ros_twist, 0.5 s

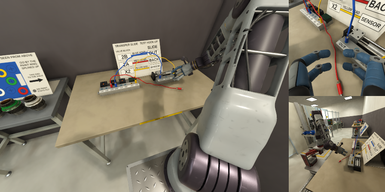R 818 -222 112, 46 60 -66, 76 -65 -6, 27, tips 18 -21 131, 18 21 131, -18 21 131, -18 -21 131. Base. Head -17 46. Camera 285 166 532, 67 -21 -72, -30 -95 0

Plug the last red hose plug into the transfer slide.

twist: {linear: {x: -0.039, y: -0.038, z: -0.020}, angular: {x: -0.57, y: 0.37, z: 0.20}}
gripper: {position: 0.027}
thumb: {thumb_x: 0.000, thumb_y: 0.000, thumb_z: 0.000}
index: {index_x: 0.000, index_y: 0.000, index_z: 0.000}
middle: {middle_x: 0.000, middle_y: 0.000, middle_z: 0.000}
ring: {ring_x: 0.000, ring_y: 0.000, ring_z: 0.000}
cmd_vel: {linear: {x: 0.000, y: 0.000}, angular: {z: 0.000}}
head: {pan: 0.00, tilt: 0.00}
